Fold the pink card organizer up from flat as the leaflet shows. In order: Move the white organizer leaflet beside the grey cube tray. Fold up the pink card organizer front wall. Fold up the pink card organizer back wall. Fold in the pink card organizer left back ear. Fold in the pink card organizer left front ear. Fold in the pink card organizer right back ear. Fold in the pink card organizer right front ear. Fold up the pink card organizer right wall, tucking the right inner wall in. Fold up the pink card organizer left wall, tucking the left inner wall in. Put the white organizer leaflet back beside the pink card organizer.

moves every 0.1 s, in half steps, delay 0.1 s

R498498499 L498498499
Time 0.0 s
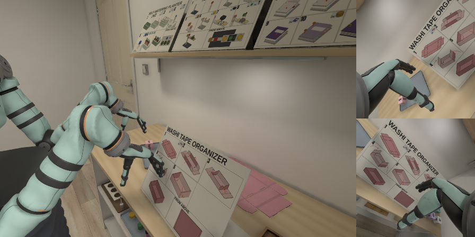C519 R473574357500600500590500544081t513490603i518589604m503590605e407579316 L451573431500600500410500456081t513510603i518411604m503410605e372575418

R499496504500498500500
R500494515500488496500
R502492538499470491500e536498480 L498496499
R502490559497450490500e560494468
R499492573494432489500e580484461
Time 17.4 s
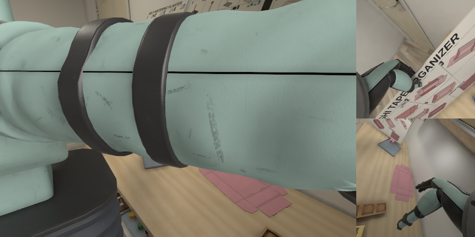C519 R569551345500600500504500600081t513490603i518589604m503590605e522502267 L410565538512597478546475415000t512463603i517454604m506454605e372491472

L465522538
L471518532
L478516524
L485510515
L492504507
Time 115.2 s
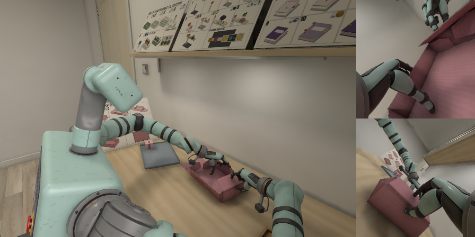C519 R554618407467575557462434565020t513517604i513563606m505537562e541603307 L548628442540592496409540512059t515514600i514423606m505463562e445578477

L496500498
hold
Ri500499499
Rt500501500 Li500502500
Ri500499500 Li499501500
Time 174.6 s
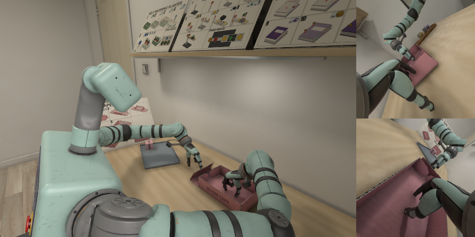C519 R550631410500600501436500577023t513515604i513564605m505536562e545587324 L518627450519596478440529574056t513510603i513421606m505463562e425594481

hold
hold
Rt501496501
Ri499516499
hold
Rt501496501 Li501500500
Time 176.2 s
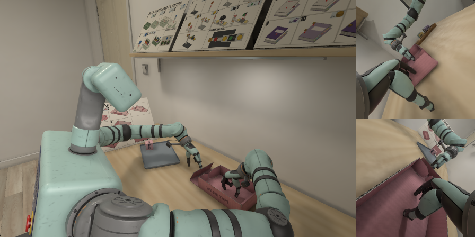C519 R550631410500600500437500577028t513511604i513566605m505536562e545587325 L518627450519596478440529574055t513510603i513422606m505463562e425593481

Rt501503500
hold
Rt501504500 Li500498499
hold
Rt501505501i501491500 L504498497498500499500t500492502i500503501
L507490495496500498500t500486501i500507500
Ri501492500 L511482492493502496500t500484501i500510500
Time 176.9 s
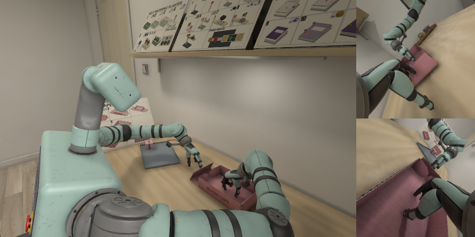C519 R550631410500600500436500577026t512511605i512564605m505536562e545587325 L518627450519595477440530574051t513507604i513423606m505463562e425594481

Rt501506500 L514480487492502493500t500488500
L517482482490500492500t500489500i500507499
L519486478489500492500t500489500
L519488478489500492500t500501500i500501500
Rt501506499i501493499 L516492479489500492500t500491499i500512498m500500499
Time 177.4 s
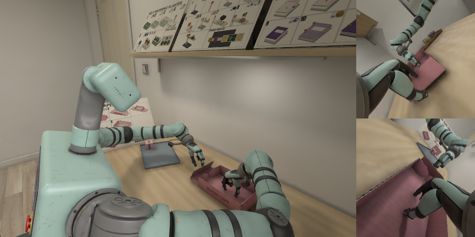C519 R550631410500600500437500577026t512512605i512564606m505536562e545587325 L522622445525591468443541571024t513487605i513437605m505463562e428596480

L515496481490500492500t502476494i503526492m500500497
L514498483492500493500t503461486i505535483
Rt502507499 L513498484492500493500t499504501i498488503m500500502
L512498486492500493500i496476507m500500503
Ri502493499 L510498490492500493500i497479506
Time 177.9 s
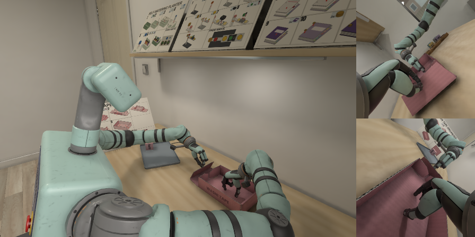C519 R550631410500600501436499577026t513512604i513565605m505536562e545587325 L526621441531586460446550568001t513472602i515453602m505463561e429600477

L508496490492500493500t500507501i499490501
Rt502508499 L508496489490498492500t500503500i500498500
Rt501508500 L511496488489500492500
L512496486490500492500i500501500
Ri501492500 L514496483
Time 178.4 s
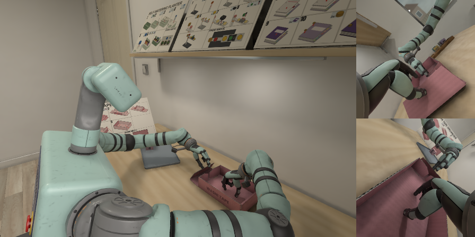C519 R550631410500600501437500577026t513512604i513566605m505536562e545587325 L528620438537580453450560563021t513484604i513438605m505463563e430605475

L516496479498500499500
L516498479
L515500481t500498500
L514500483506500506500
L512502486514500512500t500498500
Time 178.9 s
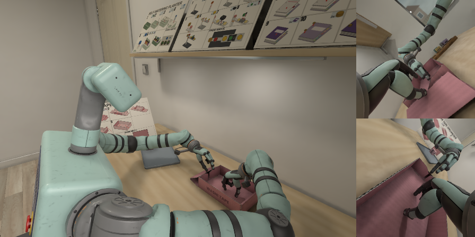C519 R550631410500600501437500577026t513513604i513565605m505536562e545587325 L532619433538580453450561562021t513484604i513438605m505463563e434606473

Rt501508500i500492500 L509504487525500521500
L508506489537500529500e539428512
Rt501509499 L509510491544500533500e549418506
Ri501493499 L509514491545500534500
L507516492544500536500t500501500
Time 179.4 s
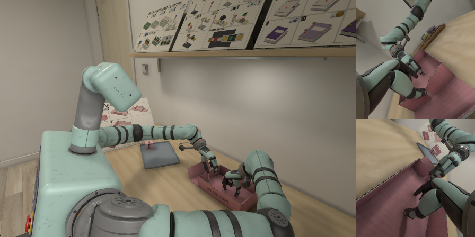C519 R550631410500600501436500577025t512513605i512565606m505536562e545587325 L534622431519595476441531575019t513482604i513438605m505463563e443592475

L506514494540498531500
L504506497524498518500
L502500501508500507500
hold
hold
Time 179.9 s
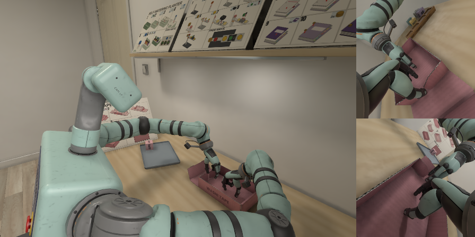C519 R550631410500600500436500577025t513513604i513566605m505536562e545587325 L534625431498600503437497578020t513483604i513438605m505463563e453580471

hold
L500494500
Ri501492500 L499474502496500498500
L496450507493496496500
L488440518485466507500
L481444531476434519500
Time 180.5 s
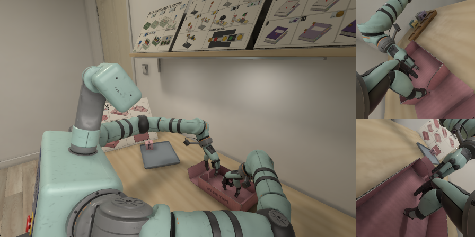C519 R550631410500600501436499577025t513513604i513566605m505536562e545587325 L534619431500600500436500577020t513483604i513438605m505463563e452578472

Ri501492499 L480468541469424515500
Rt502507500 L480490549468424505500e430486537
L477502551467424502500e424488534
L473506549466426500500
Ri501492499 L472512544469436494500
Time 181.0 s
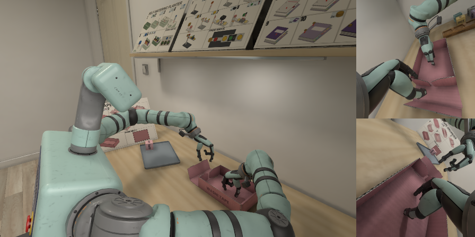C519 R550631410500600500437500577025t513513604i513565605m505536562e545587325 L528612442500596471402506519020t513483604i513438605m505463563e435571482

L468520537473444487500
L466526534475448487500
L466530529475450487500
Ri500495500 L476550514481446485500
Rt501507499 L490566497488446484500
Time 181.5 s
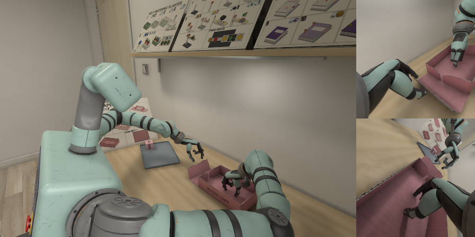C519 R550631410501600500437500577024t513514605i513563605m505536562e545587325 L519617452531584455408514463020t513483604i513438605m505463563e415574486

Ri500496500 L505558487493464487500
L516546479498486495500
Ri501497501 L518530480506496497500
L511512483514498492500
Ri501498501 L507502483526496482500
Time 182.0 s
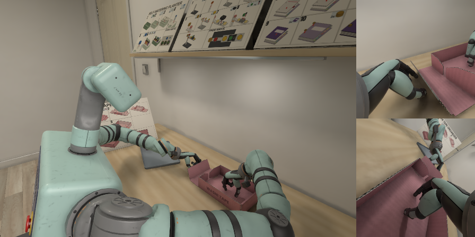C519 R550631410500600500436500577023t513514604i513563605m505536562e545587325 L521631449550578461423519439020t513483604i513438605m505463563e413595483

Rt501504500 L503498481539494474500
Rt501502500i500499500 L503496481544494469500
Ri501500500 L504496484539494471500
Rt501501500i500501500 L503498490523496483500t498502500e501534482
Rt501500500 Li500501500
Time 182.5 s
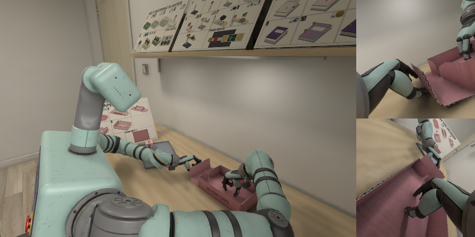C519 R550631410500600501437499577020t513517604i513563605m505536562e545587325 L522629446568572489434554448019t514482604i513438605m505463563e412610476

Rt501499501i500501501
Rt500498501i500502501 L503502499t498503501
Rt500497501
Ri500503501 Le510478510
Rt500496501i500504501 L503502499e522454521
Rt500495501 L503502499500500500500e526446523
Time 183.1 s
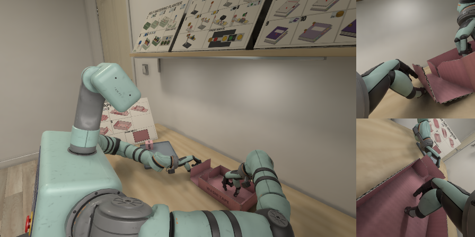C519 R550631410500600501437499577020t513517604i513562605m505536562e545587325 L522629445570571492436557449018t513481604i512438605m505463563e413609477

Ri500505500 Lt499504500i501501500e528444520
Rt500493500i500506500 Lt499505500e524454515
Lt499506500
Rt500492500i500507500
Rt500491501 Lt498506501
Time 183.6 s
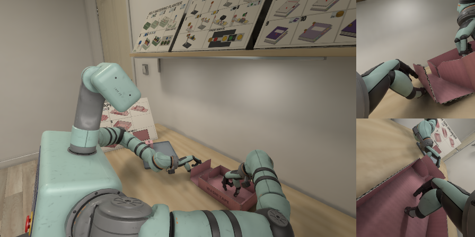C519 R550631410500600500437500577020t513517604i513563605m505536562e545587325 L522629445570571492436558449018t513481604i513439605m505463563e418597481

Ri500508501
Rt500490501 Lt498506501
Rt500489501i500508501 L505500496500494500500
Ri500509501 L508498490503488499500
Rt500488501 L509494487500490500500t499506500i499500500
Ri500510501 L511490488494496503500t500506500
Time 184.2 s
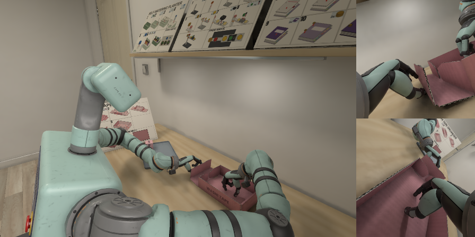C519 R550632410500600500437500577020t513517604i513563605m505536562e545587325 L522629445571571495438558447019t511482605i513439605m505463563e420599480

Rt500487501i500511501 L516482488491502509500
Ri499512501 L519476485492508511500i500499500e523464508
Rt499487501 L521474482497512514500t503500501
Ri499512501 L524474481506512519500t504492499i501506499m500500499
Ri499512501 L528478479514512521500t505481497i502516497m500500497
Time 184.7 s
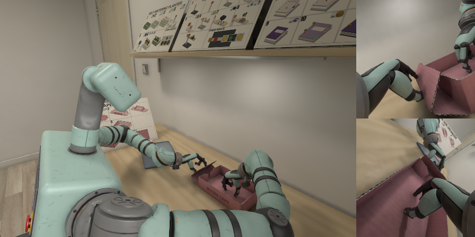C519 R550631410500600500437500577023t513514604i513564605m505536562e545587325 L526624442565575489432550446025t509488605i512438605m505463563e425594481

L530482475521514520500t505472493i504525492
L521488482516510516500t504476493m500500497
Ri500511500 L510496490507504508500t504487496i501511496m500500497
Rt500493500 Lt504499500i499502499
Rt500494499i500511499 Lt504505502i498497501m500500497
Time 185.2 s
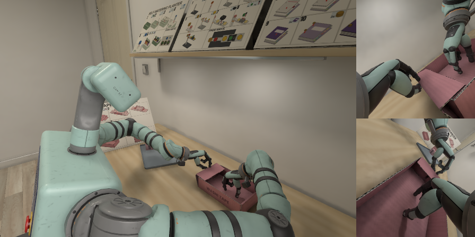C519 R550631410500600501437499577028t513510605i513565606m505536562e545587325 L530620437553585495421546459000t509468601i516452602m505463558e434585480

Lt504507502i498494502
Rt500495500 Lt504507502i498493502m500500498
Rt499496500 Lt504507502i499493502
Rt499497501 Li499494501m500500501
Lt502504501
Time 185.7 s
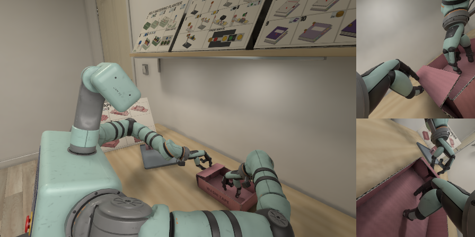C519 R550631410500600500437500577028t513510604i513566605m505536562e545587325 L530620437553585494421546459009t511476603i514446604m505463555e434585480

Li499496501m500500503
Rt499498500 Lt501503500
L503502499502502501500i500497501m500500503
Rt499499500i499507500 L506500497506504501500
Ri499506501 L507500495509504500500m500500502
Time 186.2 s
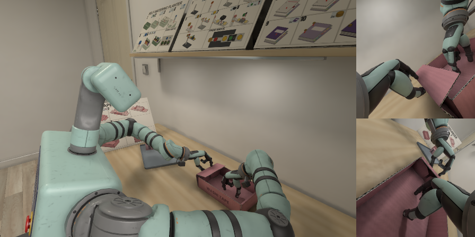C519 R550631410500600500437500577029t513511605i513569605m505536562e545587325 L530620437552585495421546460015t512480604i513441605m505463558e434585480

Rt499500501i499505501 L508500493509506500500t501501500
L509498491511508504500
Rt500501500i500504500 L512498491516514509500m500500501
L515500490518524517500e521456500
Rt500502500i500503500 L515502490518536526500e522434498
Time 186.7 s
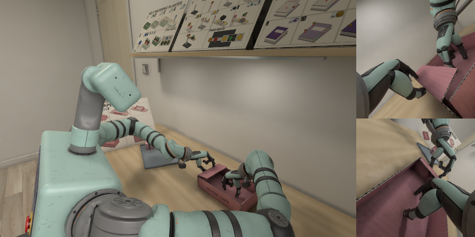C519 R550631410500600500437500577029t512511605i512568606m505536562e545587325 L533620435550587500417548471017t513481604i513440605m505463560e437583479

L514504492516546534500
Rt500503500i500502500 L513504493511554538500t500501501i500501500m500500502
Ri500501500 L510504494506556535500t500502501i500501500
Rt500504500 L508500498503548524500m500500501
Ri500500501 L505498498503538515500
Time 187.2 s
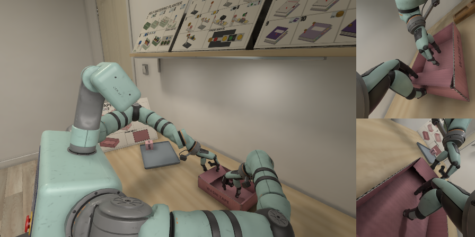C519 R550631410500600500437500577029t513511605i512568605m505536562e545587325 L535622433524597498404525512019t513482604i513438605m505464562e444562477

L504500497504534514500
Rt500505500i500499500 L503504495506538515500t500499500
Ri500498500 L502508492507548515500
Rt500506500 L499510490508558514500i499500500
Ri500497500 L496508491508558511500t500498500
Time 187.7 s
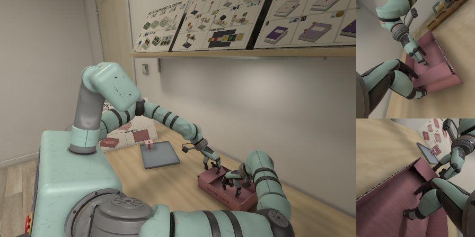C519 R550631410500600500437500577029t513511605i512568605m505536562e545587325 L535622432506600497416507553020t513484605i513439605m505464562e450558473

Rt500507500i500496500 L495508493505548507500
L498510495505526507500t500498499i501500500
Rt500508499 L499508497506508506500
Ri501495500 L500504500
Rt500509499
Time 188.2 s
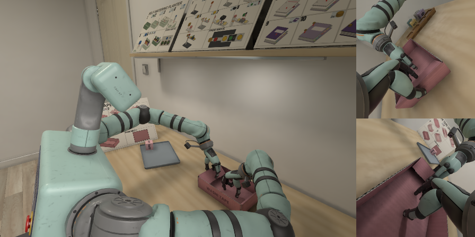C519 R550631410500600500436500577029t513511605i512568605m505536562e545587325 L534625430499600502438498579019t513483604i513438605m505464562e455566471

Ri501494500
Rt500510500i501493500
Lt500496500i500505499
Rt500511499i501492500 L499502502t501489498i501512497m500500498
L498504504t502483496i502518495m500500497
Rt500512499i501491500 L498504504498500499500t502483495
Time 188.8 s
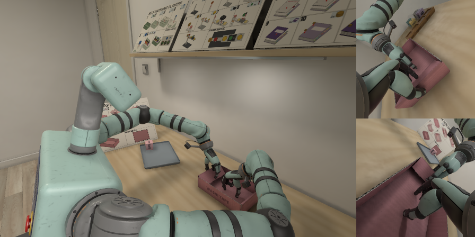C519 R550631410500600500437500577029t513511605i513568605m505536562e545587325 L534625430499600503438497579015t513481604i513442605m506463562e454566471

Lt502483495i502511497m500500497
Ri501491500 L500500500498500499500t502480493i501509497
Rt500511499i501491500 L500500500t503478491i502512495m500500497
L499500502t503475489i502516492
Ri500490499 L499500502498500499500t504473487i504520490m500500497
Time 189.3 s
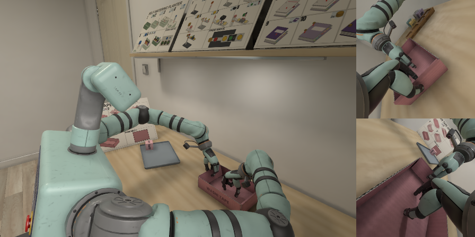C519 R550631410500600501437499577026t512513605i513567606m505536562e545587325 L533625431499600502438498579002t513472602i514452602m506463557e453566472

L500500500t504472485i502524486
L498500499m500500498
Ri501490499 L499498502498500499500t505469483i505527484m500499498
hold
Rt501508499 L499500502498500499500t505473487i505525487
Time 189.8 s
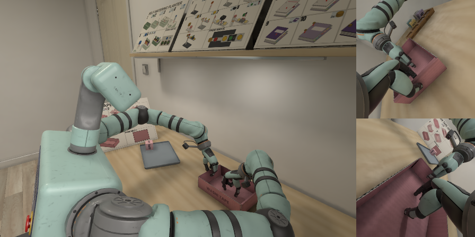C519 R550631410500600501436499577024t512514605i512566606m505536562e545587325 L533626432500600500438500579000t513468601i514453603m506463554e452567472

Lt504477489i504522489m500499499
Ri501490498 L502500501498500499500t504476488i505524487
Lt504483493i504518491
Rt501507499i501490498 Lt503489496i502512495m500500499
Ri501495500 Lt503485494i503516493
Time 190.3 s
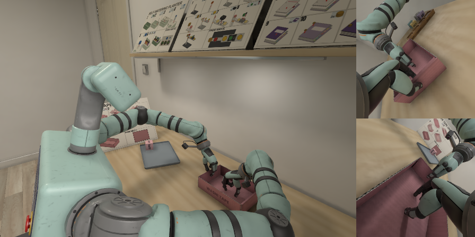C519 R550632410500600500437500577020t512516604i513561604m505536562e545587325 L532626432501600499438502579000t513467602i514453604m506462552e451568473

Rt502504500i501499500 Lt504481491i504519490
Rt501504500i500500501 Lt504477488i504523487m500500501
Rt501504500i500502501 Lt505473485i506526484
Rt501503500i500504501 Lt505472484i506527483
Rt501503501i500505502 Lt505471483i506528482
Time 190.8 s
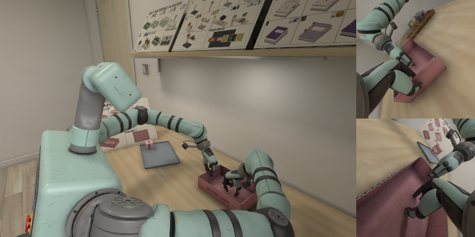C519 R550632410501600500437501577019t513516604i513558604m505536562e545586325 L533626432501600499438502579000t513467602i514453604m506462552e451568473

Rt501502501i500507502
Rt501501501i500508502
Ri499510501
Rt501500500i499512501
Rt501499500i499513501
Ri499514501
Rt501497501i499515501
Rt500497501i498517501
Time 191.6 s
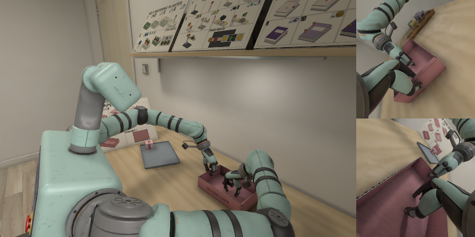C519 R551631410500600500437500577018t513517604i514559605m505536562e545586325 L532626433501600499438501579000t513467602i514454603m506462553e451568473

Rt500496501i498518501 L500502500498500499500t505474486i505525485
Rt500495500i498517500 L500508500496500498500t504479490i504520489
Ri499517500 L502514501495500497500t504483493i503517492
Rt501494500i499518499 L502520501t503486494i502514493
Rt501494501 L501528498t503489496i502512495
